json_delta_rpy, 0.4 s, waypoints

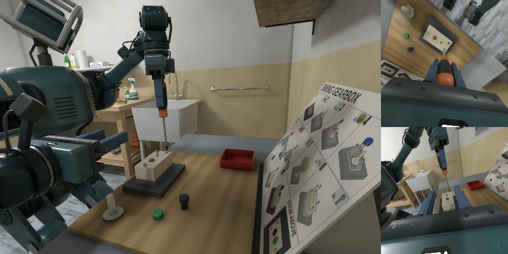R 411 -261 1050, 18 98 0, 98 -18 -1, 46. L 448 -60 1088, -1 0 -100, -21 98 0, 29. Base. Camera 641 -580 1159, -20 94 -26, 98 20 -6

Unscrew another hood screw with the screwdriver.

{"right": {"position": {"x": 0.0, "y": -0.1, "z": -0.5}}, "left": {"position": {"x": 0.7, "y": 2.1, "z": 0.2}, "rotation": {"roll": 0.0, "pitch": -0.1, "yaw": -52.6}, "grip": 0.01}, "base": {"forward": 0.0, "left": -0.1, "turn_left": 0.0}}
